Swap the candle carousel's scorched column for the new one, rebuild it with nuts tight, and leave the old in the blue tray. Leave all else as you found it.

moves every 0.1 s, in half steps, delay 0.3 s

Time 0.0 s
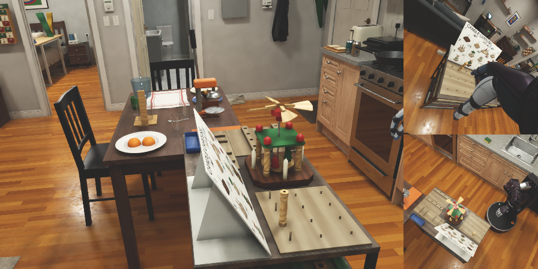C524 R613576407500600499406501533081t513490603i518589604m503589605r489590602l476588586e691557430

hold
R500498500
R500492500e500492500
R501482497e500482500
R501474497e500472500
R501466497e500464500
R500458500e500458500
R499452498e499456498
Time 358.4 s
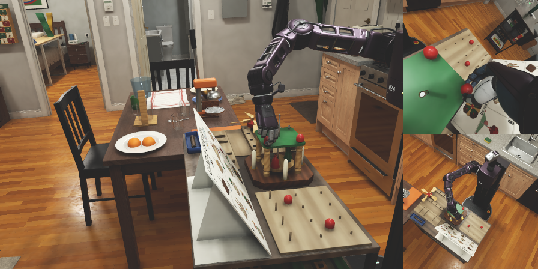C524 R547611490498596527509527404019t512523604i520554605m505555605r492535548l482535543e582536547

R499500503500598500500e516446448
R501500502500592500500e509472468
R502502504500594500500e502490480
R502502504501608502500e497506488
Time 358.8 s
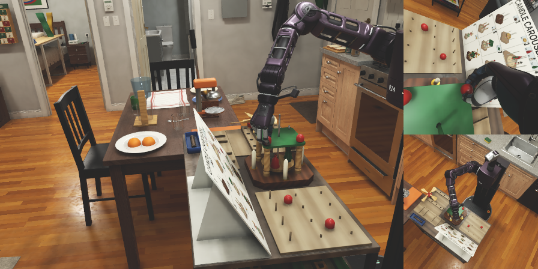C524 R547611490517597520437526427019t511523604i520554605m505555605r492535547l482535543e586522540

R503502503501620502500e487532505
R503502503501626502500e478558515
R503500503500628500500e475566508
R503500503500628500500
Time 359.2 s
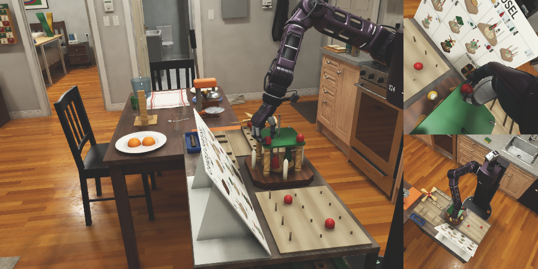C524 R547611490526596507408527472019t512523604i520554605m505555605r491536547l482535543e587519535

R505502502502628499500t503511497i499494498e491524456
R506502500502628499500
R508500499502628499500e498514451
R508500499500628500500e501504450
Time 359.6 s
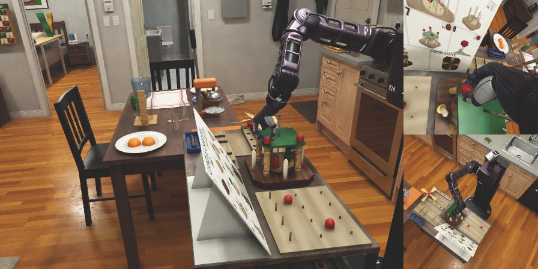C524 R547611491520596482426527561019t512523604i520554605m505555605r491536547l482535543e583529536

R507502497500622500500e502506456
R509502496502604499500e505498455
R507502497501578497500e515480442
R503500497500542500500e514478455
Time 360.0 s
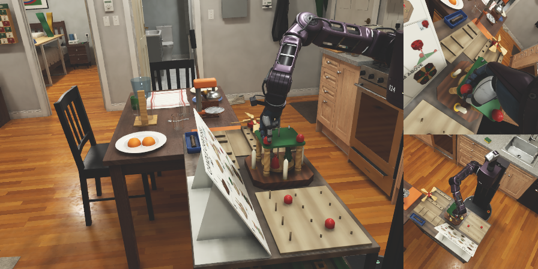C524 R547611491499596473501527596019t512523604i520554605m505555605r491536547l482535543e582531527

R501500497500516500500m500497499
hold
hold
R501500497500484500500t502510498i499495499
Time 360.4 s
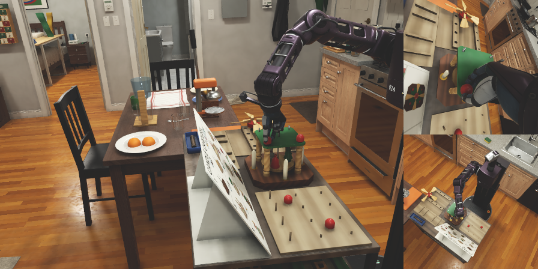C524 R547611491485597478552526581019t513523604i520554605m505555605r491536547l482535543e585528517

R502500499500462500500t501505499i499498499m500498499e495502515
R500500500500428500500t500499500i500501500m500501500e494500528
R497502499500402500500t499497500i500502500m500503500
R497500499502386499500t498495500i501504500m500505500e499490535
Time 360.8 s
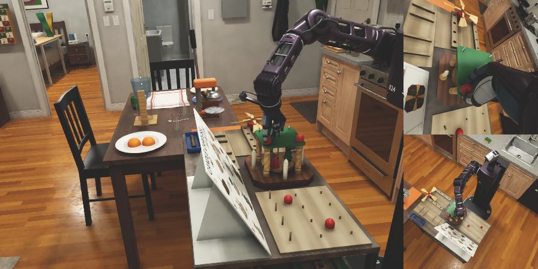C524 R547611491486597478553526581019t512523604i520554605m505555605r491536547l482535543e585528517

R498500496502382499500t499495500i500506500m500507500r500500501l500499502e495500552
R498498496500380500500i500506500m500505500r500498505l500499503e493506563
R498498496500382500500t500498500r500499504l501498503e493518574
R498498496500382500500l501499504e495526578
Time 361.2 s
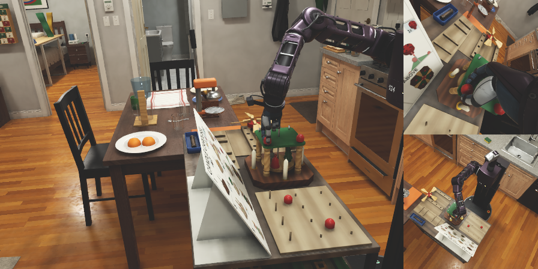C524 R547612491499596474504526596024t513520604i520556605m505557605r491536547l482535543e584527523

R498498494500384500500r501498503l501499503
R500500494500382500500r501498503l500500503
R501500493500382500500
R504500494500382500500e506510547
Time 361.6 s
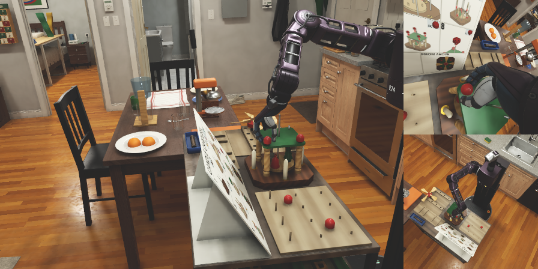C524 R547611491521597484424526560034t513516604i520562605m505563605r491535551l482533547e583530537

R504500494500382500500r499501502l500500501
R504498494500380500500
R502500495502382499500r500501501
R503500497502382499500
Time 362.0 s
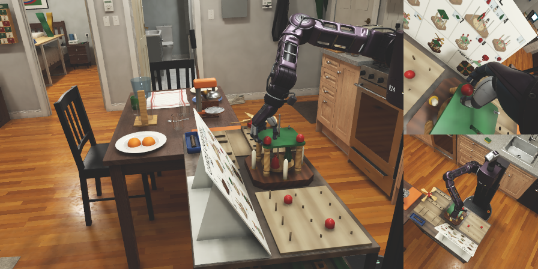C524 R547612490526596501404526495034t513516604i520563605m505563605r492533554l482533549e583533548

R505500496500382500500
R507500497500382500500e494544496
R507500497500380500500
R507498497500380500500e487530462
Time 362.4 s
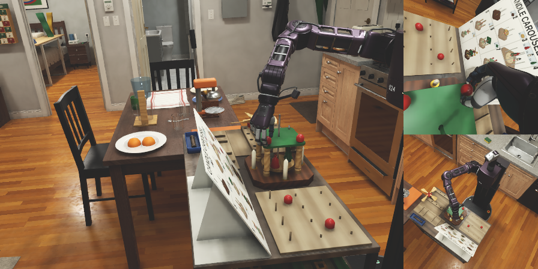C524 R547612490515596522447527420034t513516604i520563605m505563605r492534555l482533550e583540553

R506500500502380499500e491522456
R506500500502380499500e489502442
R507500501502380499500e490482433
R504496500500380500500e494460427
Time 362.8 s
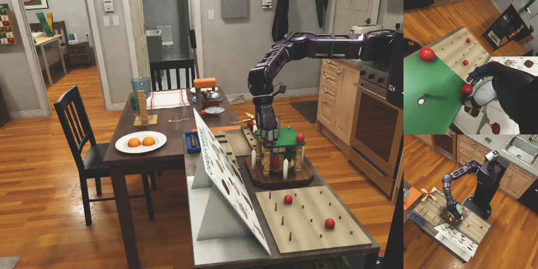C524 R547612490494597525523526406034t513516604i520563605m505563605r492534555l482533550e582548550

R503498503501382502500e498454425
R503498503501382502500e505440418
R502498504502384499500e513444419
R502496504502398499500e511458437
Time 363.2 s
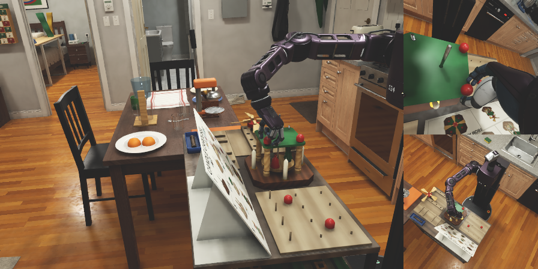C524 R547612490478597512586525455034t513516604i520563605m505563605r492534555l482533550e580546538

R501498502502422499500e508478462
R501500502500454500500
hold
hold
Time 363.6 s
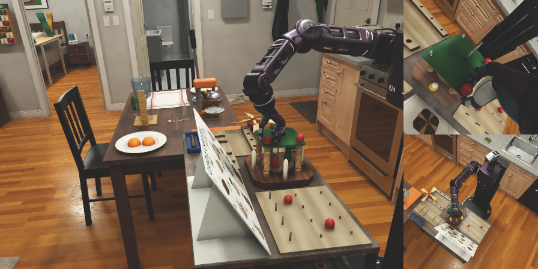C524 R547612490475597492592526528034t513516604i520563605m505563605r492534555l482533550e582535523

hold
hold
Rt500504500i500496500m501496500
hold
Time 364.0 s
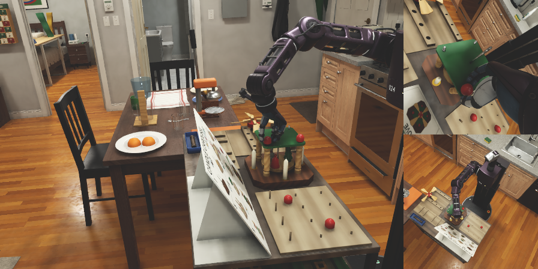C524 R547612490478597487585526546034t513516604i520563605m505563605r492534555l482533550e582534521

Rt500504500m500496500
Rt500503500i500496500m500496500
Rt500503500m500496500
Rt500503500i500496500m500496500
Rt500499500i499496500m500496500
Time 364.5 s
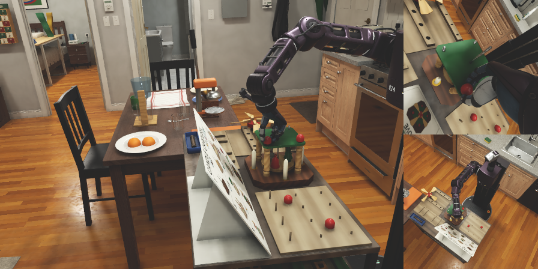C524 R547612490478597487585526546026t513520604i520559605m505559605r492534555l482533550e582534521

Rm500501500
Rt500503499i499500500m500499499
R501498497t500509498i500498499m500497498r500500499l500500499
R501498497501512502500t501512498i500497499m500495499r500500497l501500498
R503498497501534502500t501508499m500496499
R504500494500566500500l501500498e495518524
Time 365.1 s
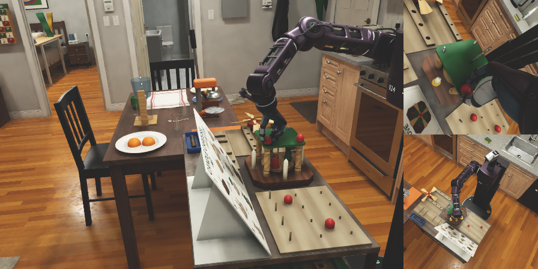C524 R547612490478597487585526546023t513520604i520555605m505556605r492534555l482533550e582534521

R504500494498598501500m499495498r500500498l501500498e488532550
R502502495498618501500i499496499r500500498e488532561
R500502494500624500500t501508498r500500498l500500498e494530565
R500502494500626500500t501509498i499495499m500495499r500500498l500500498
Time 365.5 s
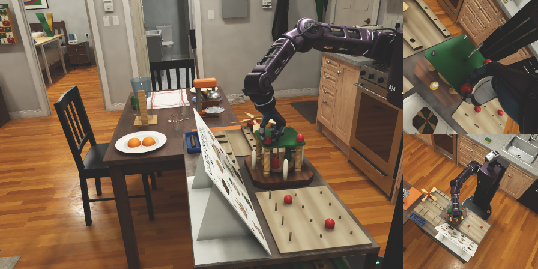C524 R547611490474597496595526517020t513523604i520555605m506555605r492534552l483533548e582535523

R498500494498626501500t501510498r500500498e504504568
R498500496498626501500r499500498l500500498e508496568
R497502497498626501500t501510497m500495498r499501498
R497502497498628501500l500501499e513470542
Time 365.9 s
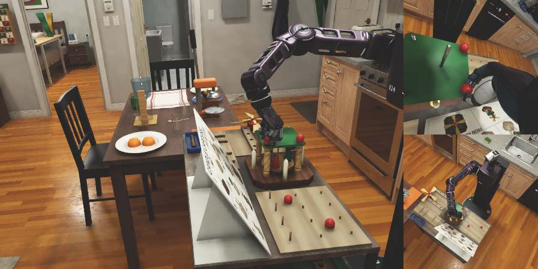C524 R547611490480596517574526438020t512523604i520555605m505555605r492533550l483533545e580540536

R497502499499626503500
R497502499498622501500
R498502501500614500500e519416456
R499500503500608500500t502510498r500501499l500501499e520418433
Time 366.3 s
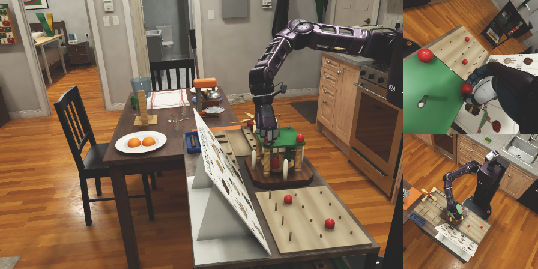C524 R547611490498596526510526404020t512523604i520554605m505555605r492534548l482533544e582537547

R501500502500600500500e517444446
R501500502500592500500e509472464
R502502504500594500500e504490477
R502502504501606502500t504510497r500501500e496508491
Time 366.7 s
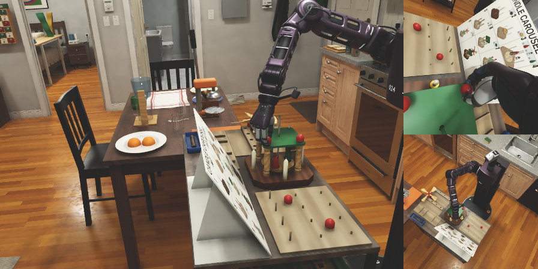C524 R546611490519597518431526432019t512523604i520554605m505555605r491535548l482534543e586522540

R503502503501620502500e486534508
R503502503501626502500e477558518
R503500503500626500500e475566508
R505500502500628500500
